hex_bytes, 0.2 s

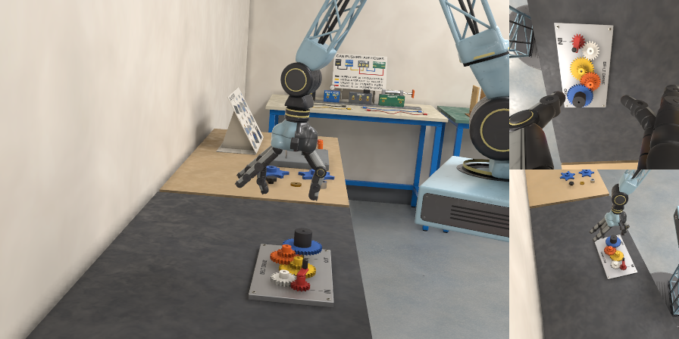R 110 427 1530, -4 100 2, -99 -4 12, 100, tips 0 -64 176, 30 120 162, 0 59 178, -30 125 157. Base. Camera 1521, 1 24 97, 100 -6 0

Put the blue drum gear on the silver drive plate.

84F81E7CD8008008005A780081280580080D7E9800800800800800800800800800
